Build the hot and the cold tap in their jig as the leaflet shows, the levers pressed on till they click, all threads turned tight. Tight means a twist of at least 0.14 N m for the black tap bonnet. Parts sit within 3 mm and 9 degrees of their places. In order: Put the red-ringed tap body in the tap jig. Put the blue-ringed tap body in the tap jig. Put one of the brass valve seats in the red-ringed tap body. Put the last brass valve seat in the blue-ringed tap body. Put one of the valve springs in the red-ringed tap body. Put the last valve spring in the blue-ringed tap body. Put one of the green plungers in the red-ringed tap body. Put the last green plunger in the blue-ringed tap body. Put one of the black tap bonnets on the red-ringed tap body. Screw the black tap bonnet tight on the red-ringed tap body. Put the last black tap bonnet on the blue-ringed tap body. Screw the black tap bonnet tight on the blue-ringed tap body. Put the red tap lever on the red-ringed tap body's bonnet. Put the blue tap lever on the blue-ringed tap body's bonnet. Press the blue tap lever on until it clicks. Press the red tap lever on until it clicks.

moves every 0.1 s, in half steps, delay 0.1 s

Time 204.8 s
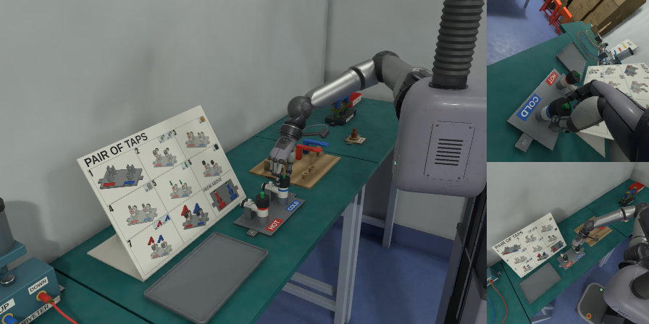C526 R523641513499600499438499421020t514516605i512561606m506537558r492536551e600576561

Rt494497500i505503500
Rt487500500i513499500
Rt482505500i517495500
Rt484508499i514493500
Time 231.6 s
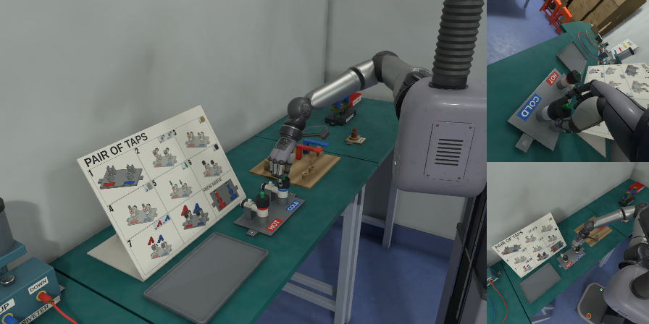C526 R523641513499600499438499421018t508518604i518559606m506537558r492536551e600576561

Rt505499500i495501500
Rt502497500i497503500
Rt501495500i499505500
Rt499496500i502503500
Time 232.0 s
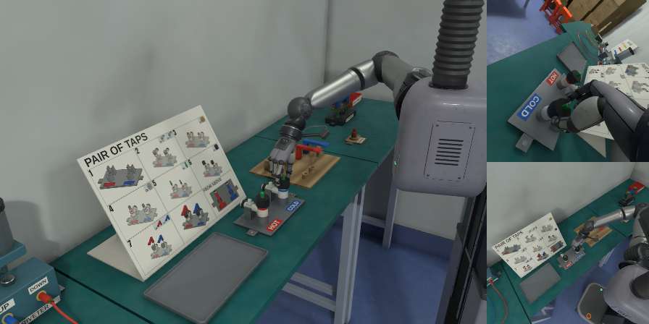C526 R523641513499600499438499421022t514515605i512562606m506537558r492536551e600576561

R500500498t492498500i509501500
Rt485503500i515497500
Rt482507500i517493500
Rt487509500i510492500
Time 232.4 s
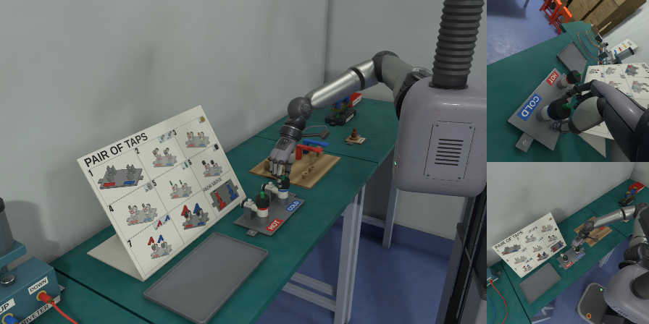C526 R523642513499600499438499421024t504514605i523563606m506537558r492536551e600576561

Rt497510500i503491499
Rt505512500i496489499
Rt508511500i494489498
Rt509506500i494492498
